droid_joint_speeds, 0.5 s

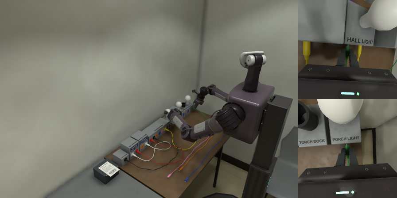R joints 32 30 11 52 -56 -58 33, 612 -478 48, 34 0 -94, 0 -100 0, 10. L joints 44 -3 -48 51 -41 -40 93, 611 -127 48, 34 -42 -84, 0 -89 45, 10. Torso joints 752. Base. Camera -244 1229 1132, 56 -68 -47, -77 -64 -1

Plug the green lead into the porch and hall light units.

[0.14, -0.01, -0.10, -0.19, 0.16, 0.08, -0.13, 1.00, 0.11, -0.08, 0.02, -0.25, 0.07, 0.09, -0.10, 1.00, 0.000, -0.002, 0.000, -0.005]
